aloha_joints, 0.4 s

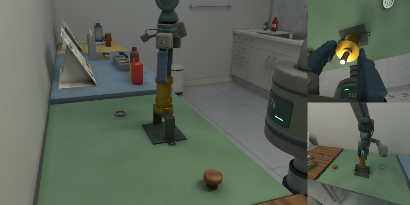R joints 8 33 111 0 36 -170, 535 -73 200, 0 0 -100, -31 -95 0, 58. Torso joints 243. Base. Camera 639 797 443, -7 -93 -36, -100 7 0
[0.143, 0.576, 1.931, -0.004, 0.636, -2.962, 0.64, 0.243, 0.000, 0.000, 0.000]

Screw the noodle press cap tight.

[0.139, 0.563, 1.958, -0.002, 0.615, -2.727, 0.52, 0.243, 0.000, 0.000, 0.000]
